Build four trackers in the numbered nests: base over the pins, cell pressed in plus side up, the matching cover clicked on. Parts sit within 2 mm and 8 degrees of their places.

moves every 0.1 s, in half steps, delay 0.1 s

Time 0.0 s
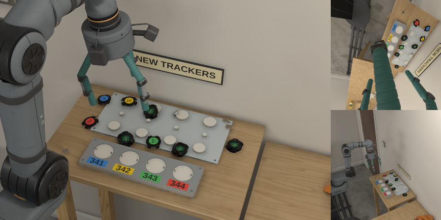C543 R478689465515599500432510572128e438620414

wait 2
R500500500500498500500
R501502502498494501500
R502502503498488501500
R503504508498484501500
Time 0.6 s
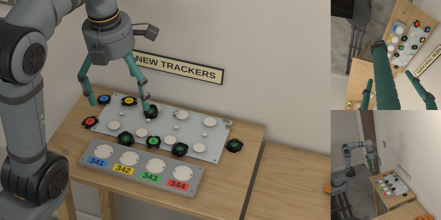C543 R478690465515599500428510569128e439620414

R504504509498482501500
R504504509497478499500
R505506511496472501500e502502513
R506508513497468502500e502502518
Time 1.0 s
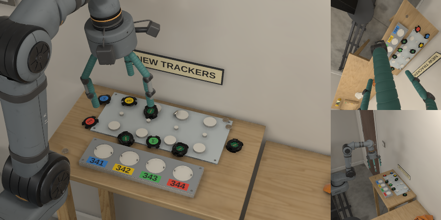C543 R479691467514599500419512558128e440620415

R507508514497464502500e506502515
R509510516496460501500e509502516
R509510516496456501500e510502518
R510512518495452503500e512502518
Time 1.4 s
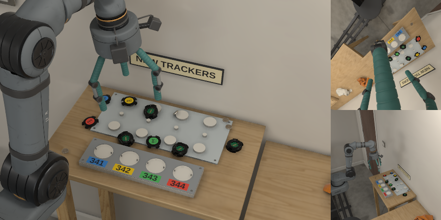C543 R480693470513599501406512532128e441621419

R511514519495450503500e514504520
R512514521495448503500e514504520
R512514521496444501500e514506520
R512518521496440501500e514506520
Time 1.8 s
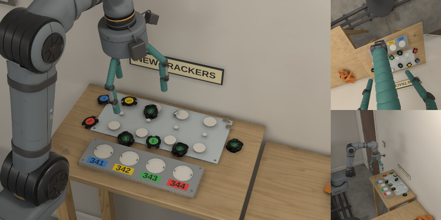C543 R483695475510599501401510493128e444622423

R513518523497438502500e515506521
R514518524497436502500e516508523
R514522524497432502500e517510525
R514522524497430502500e519510524
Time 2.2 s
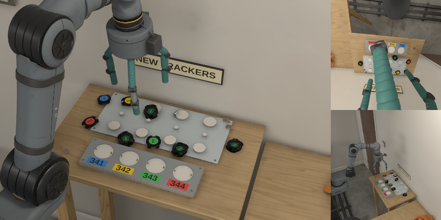C543 R486700480508600502419507442128e449624430

R516524523497430502500e519510524
R517524525499428503500e519512524
R517526525499426503500e519512524
R519528524498426501500e520514522
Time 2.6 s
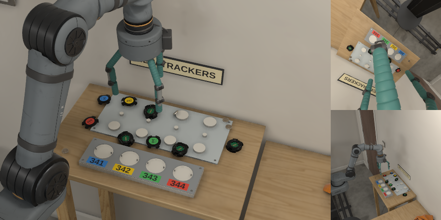C543 R489705485505600503454505411128e452626434

R517528525500424500500e520514522
R519528524501424502500e520516522
R518530522501424502500e520516522
R519532521502424499500e521518520
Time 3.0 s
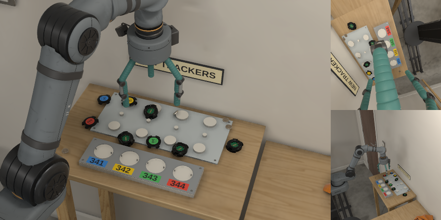C543 R494712490501600504517504402128e458630441

R519532521502424499500e520518518
R518532519503426501500e521518520
R518532519503426501500e520518518
R516532520504426499500e521520517
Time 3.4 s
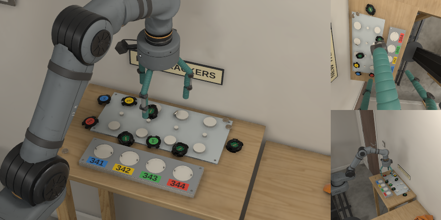C543 R497718494499600505562505422128e462634444

R517532517504428499500e520520515
R517532515506430498500e517520515
R517534515506432498500e517522515
R516532516505434497500
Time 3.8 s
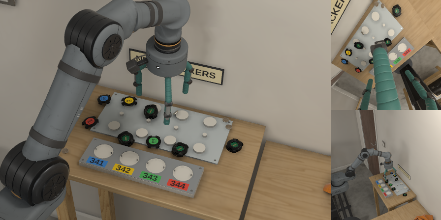C543 R501726498496600508596506471128e467640449

R515532514505436497500
R515530511505438497500e515520511
R514530510506440498500e514520513
R512528511506444498500e514520510
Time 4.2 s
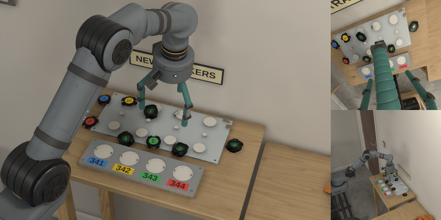C543 R505733501494599509598504518128e471644452

R514528510507446495500e513518508
R512528506505450497500e512518506
R510524508505454497500e512516506
R510522508505456497500e512516506
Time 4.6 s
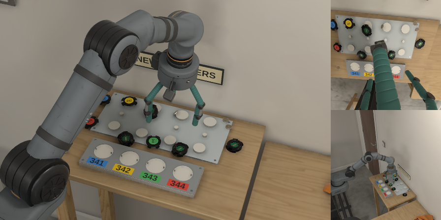C543 R507739503493599510584500554128e474649454

R509522506505460497500e511514505
R508520504505464497500e508512504
R508518504503468498500e508512504
R507516503503472498500e508512504
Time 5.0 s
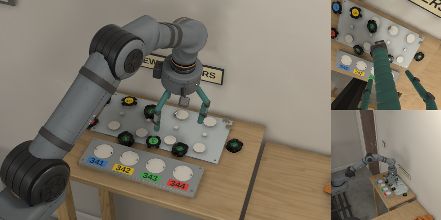C543 R509743504493599511565496576128e477652455

R505514504503476498500e507510503
R504512502503480498500e504508502
R504508502503484498500e504504502
R503506501502488499500e504504502
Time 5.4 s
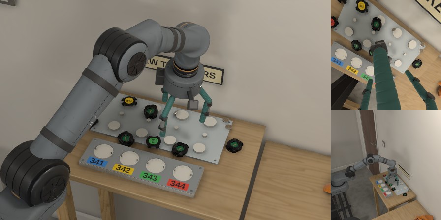C543 R510746505492599512552494585128e478654456

R503504501500492500500
R503504501500496500500
R500502500
hold
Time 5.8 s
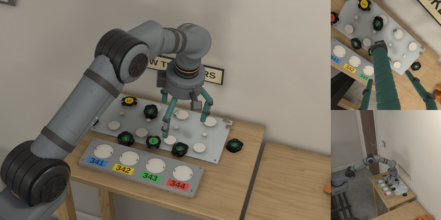C543 R510747505492599512549494587128e478654456

hold
hold
R502510496497510499460
R504522492494524499460
R506536488492538498460
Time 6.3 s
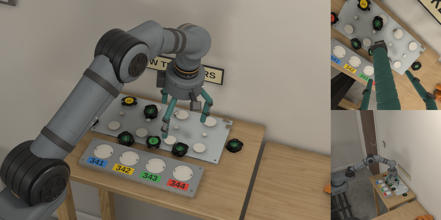C543 R511748504493599511553495584127e478655456

R507548485491550497460
R507554485487556495460
R505554489488554494460
R504548495492542496460
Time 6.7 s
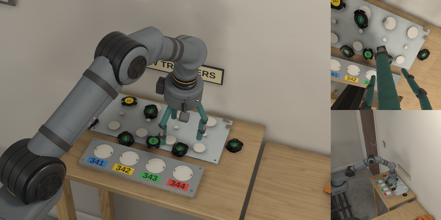C543 R512759501498600505581499559095e477660460

R501540497495526496468
R502522499
hold
R500498500500500500500
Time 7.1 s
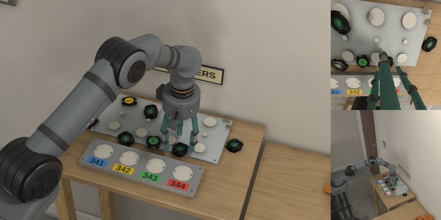C543 R512766501500600502589499545063e477664462

hold
hold
R501498502505504497504
R503496505509508496500
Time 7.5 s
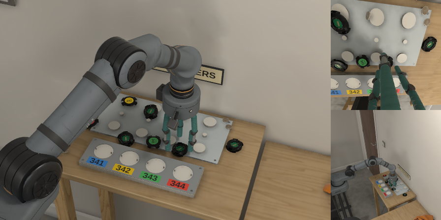C543 R513765501501600502589499545059e476663462

R504496509515512494500
R504500512520514491500
R504500512520516491500
R504502509517514493500
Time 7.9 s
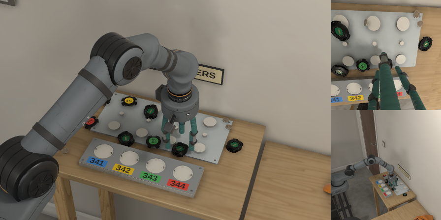C543 R513765503507599514593489535063e474657459

R503508505509508496500
R501514502504502499500
R500516500
R502514499500500500500
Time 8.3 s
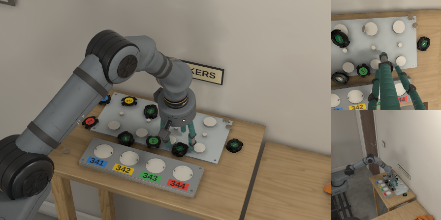C543 R514767504510597520594484530063e474658458

hold
hold
hold
R500502500500500500489
